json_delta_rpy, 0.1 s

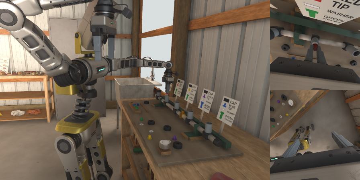R 256 -312 467, 0 0 -100, 0 -100 0, 110. L 457 498 164, 0 0 -100, 42 -91 0, 13. Base. Camera 482 -897 499, -19 95 -23, 98 21 2

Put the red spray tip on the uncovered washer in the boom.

{"left": {"position": {"x": -0.2, "y": 0.0, "z": -5.1}, "grip": 0.08}}
